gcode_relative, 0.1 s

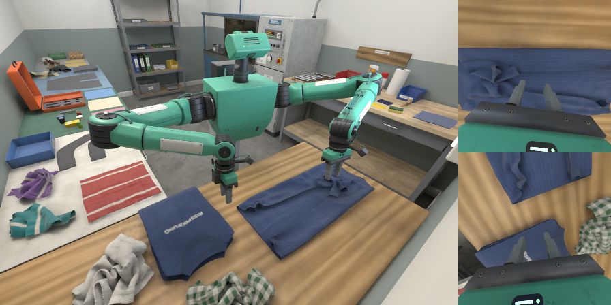R 472 -253 969, 14 -1 -99, 99 0 14, 40. L 551 197 989, 17 1 -99, 1 -100 -1, 40. Base. Camera 966 -479 1555, -74 35 -58, 41 91 3

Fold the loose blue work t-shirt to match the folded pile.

T2 G91 G1 X-0.3 Y-0.1 Z0.5
M100 (base) 0.0 0.0 -0.1
